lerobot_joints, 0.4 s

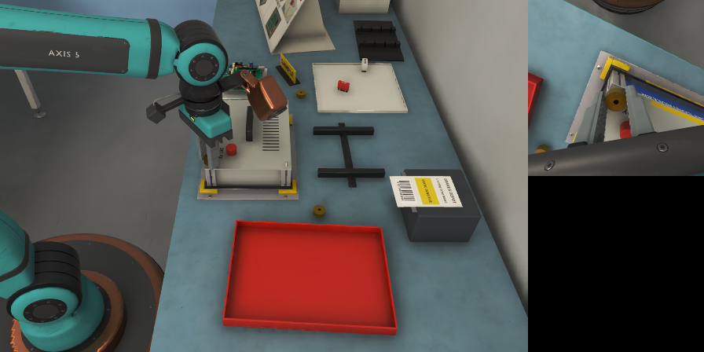R joints -26 -20 126 0 74 -17, 403 165 78, 0 -1 -100, -69 73 0, 23. Camera 582 -466 671, -8 70 -70, 99 11 0
{"j1.pos": -25.9, "j2.pos": -19.9, "j3.pos": 126.0, "j4.pos": -0.3, "j5.pos": 74.2, "j6.pos": -17.3, "grip.pos": 21}

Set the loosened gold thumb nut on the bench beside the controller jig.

{"j1.pos": -25.8, "j2.pos": -20.0, "j3.pos": 125.9, "j4.pos": 0.1, "j5.pos": 74.0, "j6.pos": -56.8, "grip.pos": 0}
